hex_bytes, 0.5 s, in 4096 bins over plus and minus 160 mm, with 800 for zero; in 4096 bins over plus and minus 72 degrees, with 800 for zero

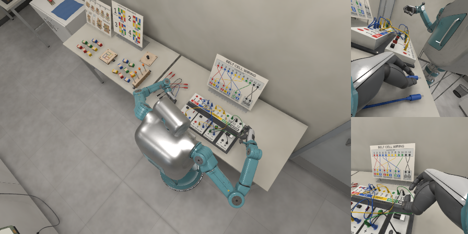R 264 1326 445, -51 70 50, 70 0 72, 9, tips 17 30 106, 18 64 108, 7 44 75. L -253 1538 753, -35 38 -85, -93 0 38, 0, tips 15 -36 125, 18 -57 126, 7 -44 64. Base. Camera 2387, -12 91 39, 99 13 0

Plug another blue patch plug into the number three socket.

800800800800800800E91800800800800800800800800800C5C4BB60387757B769FF37FB8278167EF7DF8108007F97F4800800800
